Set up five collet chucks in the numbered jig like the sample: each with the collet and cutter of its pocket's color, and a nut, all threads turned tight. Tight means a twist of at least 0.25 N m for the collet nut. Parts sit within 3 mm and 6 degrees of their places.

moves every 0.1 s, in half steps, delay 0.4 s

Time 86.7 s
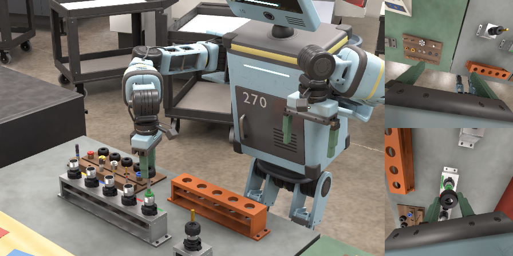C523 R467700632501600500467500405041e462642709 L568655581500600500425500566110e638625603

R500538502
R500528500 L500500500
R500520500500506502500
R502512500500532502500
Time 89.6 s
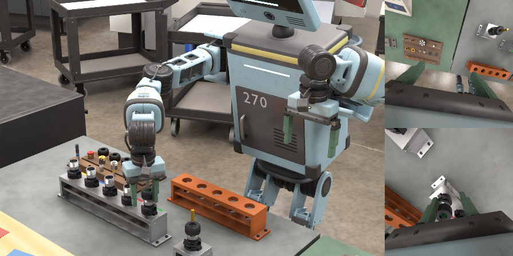C523 R463718623501600500407501464051e472654699 L569655580500600500425500566110e638625603

R485502548e447486550
R498500546e451486550
R515502543
R533502534
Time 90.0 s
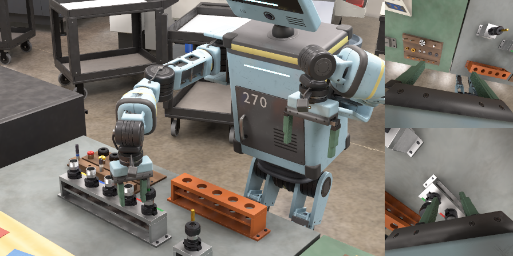C523 R455718625501600499406500465051e471654700 L569655580499600500425500566110e638625603

R546500518
R548500502
R543500485
R536502466
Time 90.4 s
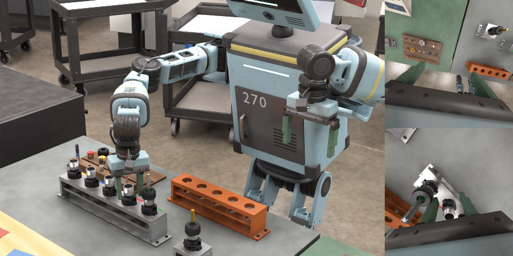C523 R454718634500600499406500465050e461651710 L568655580500600500425500566110e638625603

R527500452
R515500448
R500500453
R483500458
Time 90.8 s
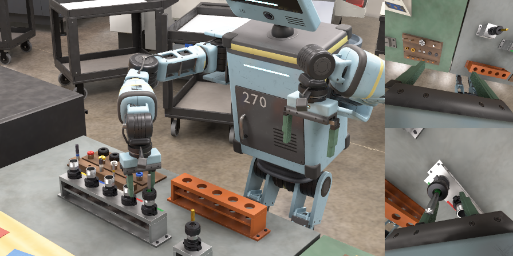C523 R462718637500600500407500464051e460650712 L568654581500600499425500566110e638625603

R465500467
R455500478
R454500494
R461500513
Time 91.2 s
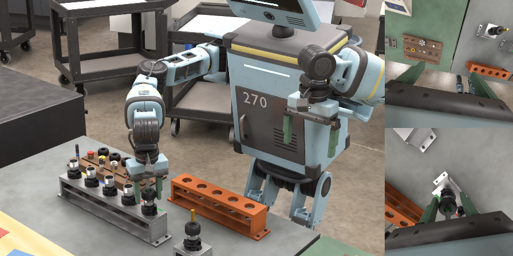C523 R467718627501600500407501464052e468652703 L569655580500600499425500566110e638625603

R464502530
R472502542e452486542
R485502548e449482548
R498498546e451484550
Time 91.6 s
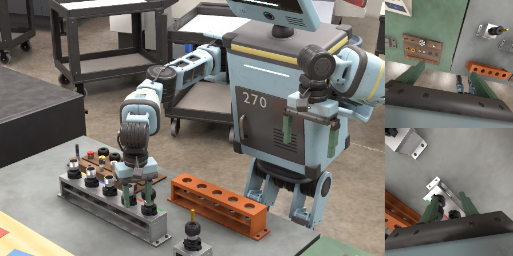C523 R459718622501600500407501464051e475655697 L568655580500600499425500566110e638625603

R515502541e460488544
R533502534
R546500518
R548500502
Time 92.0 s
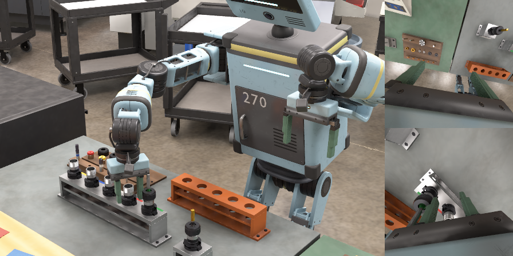C523 R453718630500600499406500465051e466652705 L568655581500600499425500566110e638625603

R545500486
R536500466
R526500454
R515500448
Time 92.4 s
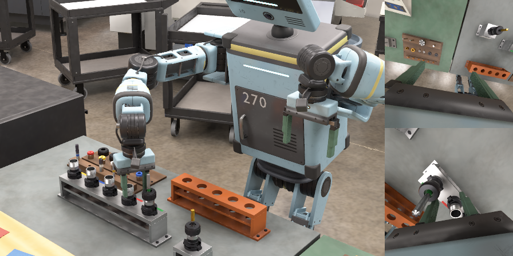C523 R458718637500600500407500465051e459650713 L568655581500600499425500566110e638626603

R500500451
R483500456
R465500466
R455500478
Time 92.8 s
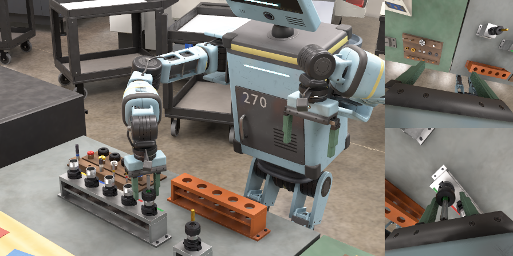C523 R466718632500600500407501464052e463651708 L569655581500600499425500566110e638626603

R454500496
R459500513
R464500530
R472502542e452486542
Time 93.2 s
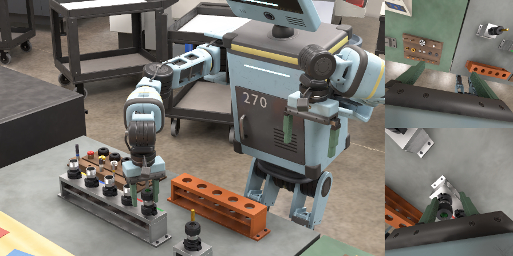C523 R464718623501600500407501464051e472654699 L569655580499600499425500566110e638625603

R486502546
R498500546
R515502541
R533502534
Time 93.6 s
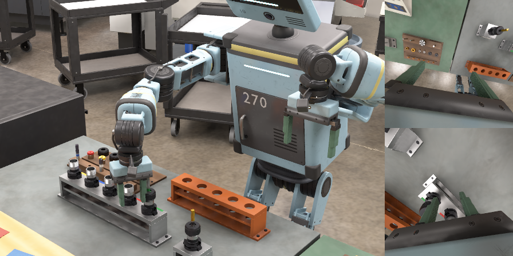C523 R455718625501600499406500465051e471654700 L569655580499600500425500566110e638626603

R545502520
R550500503
R545500486
R536500466
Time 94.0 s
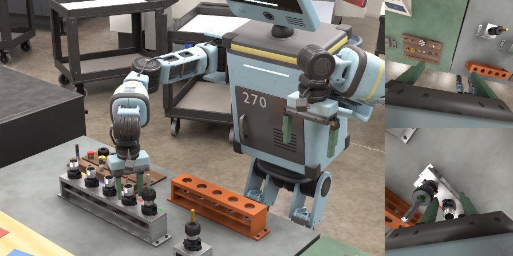C523 R453718634500600499406500465050e461651710 L568655581500600500425500566110e638625603

R523502463e526500468
R508500477
hold
R498498498
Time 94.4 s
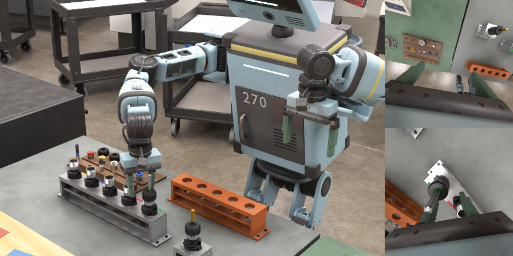C523 R462718637500600500407500464051e460651712 L568655581500600499425500566110e638625603

hold
hold
hold
R502500478
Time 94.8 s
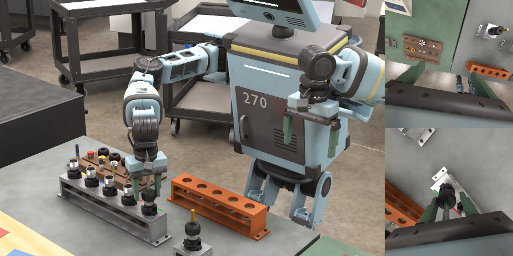C523 R466718632501600500407501464052e463651708 L569655580499600500425500566110e638626603

R503500460
R492500454
R475500459
R460500471
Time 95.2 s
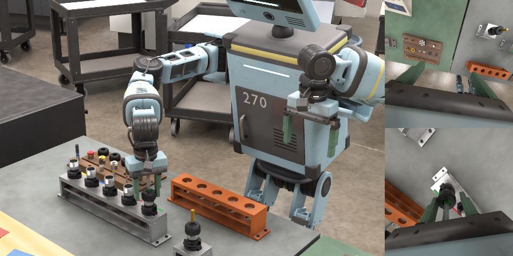C523 R466718632501600500407500464051e463650708 L568655581499600499425500566110e638626603

R454500486
R457500505
R462500522
R469502537
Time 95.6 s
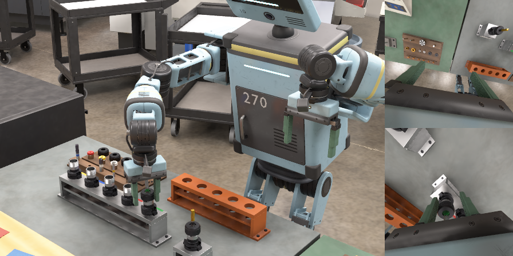C523 R465718624501600500407501464051e471653700 L569655580499600499425500566110e638626603

R478502545
R491500549e451482548
R507498544
R526500537
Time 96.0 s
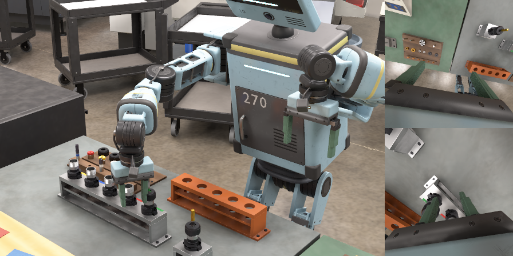C523 R456718624501600499406501465051e472654699 L569655580499600500425500566110e638626603

R540502527
R547500512
R547500496
R541500475
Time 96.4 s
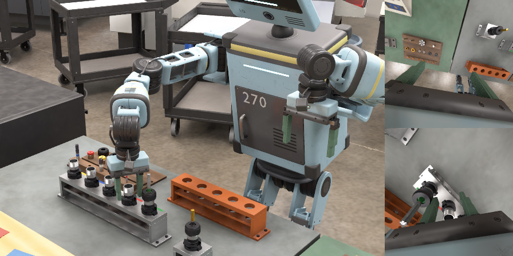C523 R453718633500600499406500465050e462651709 L568654581499600499425500566110e638625604

R531500461
R522500469
R513500486
R506500499
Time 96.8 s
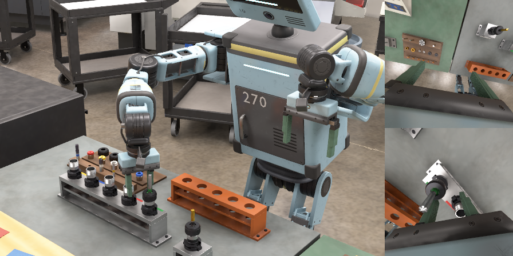C523 R461718637500600500407500464051e459650713 L568655581500600499425500566110e638625603

hold
hold
R500500500500500500460
R500502500500500500460
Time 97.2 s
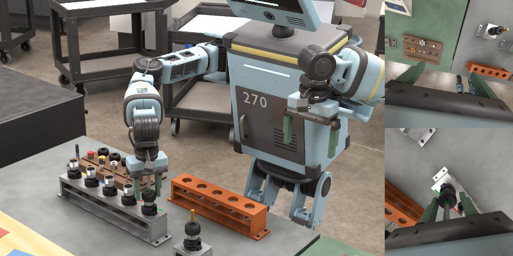C523 R466718632500600500407500464051e463651708 L569655580500600500425500566110e638625603

R500502500500500500460
R498502500500500500490
R498502500500508500490
R498502500500544500490e500492498
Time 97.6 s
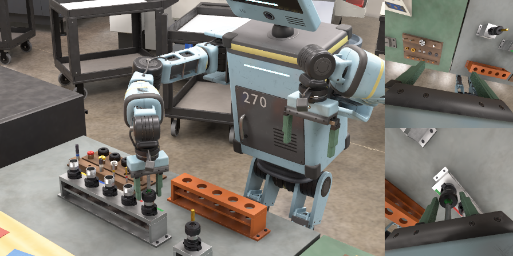C523 R467718632500600500407500464049e463651708 L568655581499600499425500566110e638625603

R498502498500586500500
R498500498500606500500
R498500498500612500500e502494498
R496502497500614502500
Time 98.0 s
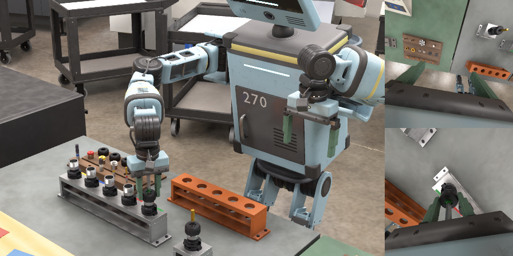C523 R467718632500600500406500466042e463651708 L568655581499600499425500566110e638625603

R498502500500614502500
R500502502500612500500e500492498
R500500502500604500500
R500500500502568500500
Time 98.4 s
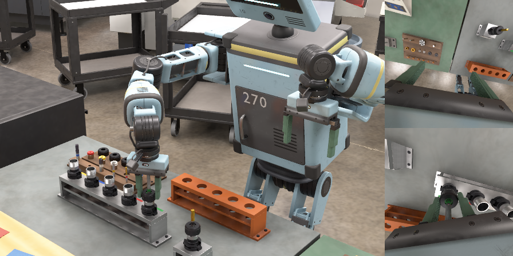C523 R467718632501600500405501533042e463650708 L568655581500600499425500566110e638625603

hold
R500500500500506500500
hold
hold
